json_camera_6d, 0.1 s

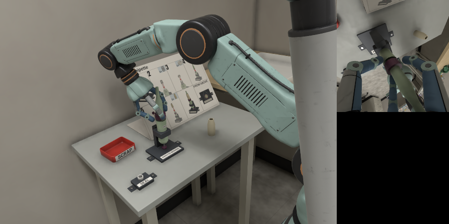R -33 7 938, 58 75 31, 81 -46 -37, 49, tips 0 -33 147, 28 16 147, -28 17 147. Base. Camera 1351, -10 -88 -46
{"arm": {"position": [-0.033, 0.007, 0.938], "rotation": [0.135, -0.466, 0.874, 0.806, -0.462, -0.371], "gripper": 0.049, "thumb": [0.000, -0.033, 0.147], "index": [0.028, 0.016, 0.147], "middle": [-0.028, 0.017, 0.147]}, "base": [0.000, 0.000, 0.000]}

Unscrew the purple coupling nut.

{"arm": {"position": [-0.033, 0.007, 0.937], "rotation": [0.129, -0.467, 0.875, 0.806, -0.465, -0.366], "gripper": 0.047, "thumb": [0.000, -0.030, 0.147], "index": [0.026, 0.015, 0.147], "middle": [-0.025, 0.015, 0.147]}, "base": [0.000, 0.000, 0.000]}
